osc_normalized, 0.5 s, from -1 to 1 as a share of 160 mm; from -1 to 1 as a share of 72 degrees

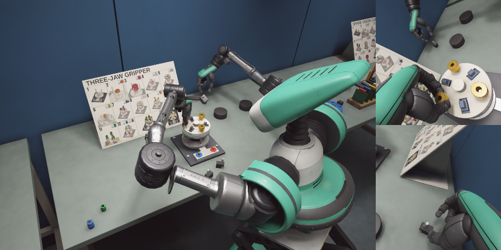R 667 -336 77, -16 13 -98, 64 77 0, 17, tips 15 24 125, 15 69 125, 6 44 74, -10 40 66, -22 39 59. L 530 -16 136, 0 0 -100, -44 90 0, 15, tips 23 -31 124, 21 -62 126, 6 -60 124, -10 -43 56, -22 -41 51. Base. Camera -61 700 840, 49 -61 -62, -77 -64 2

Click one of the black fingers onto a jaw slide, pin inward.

[0.000, 0.000, 0.000, 0.000, 0.000, 0.000, 0.64, 0.000, 0.000, 0.000, 0.000, 0.000, 0.000, 0.000, 0.000, 0.000, 0.000, 0.000, 0.000, 0.000, 0.000, 0.000, -0.002, 0.001, 0.000, 0.002, 0.000, 0.067, 0.97, -0.020, -0.001, 0.002, -0.001, -0.011, 0.012, 0.000, 0.000, 0.000, 0.000, 0.000, 0.000, 0.000, 0.000, 0.000, 0.000, 0.000, 0.000]
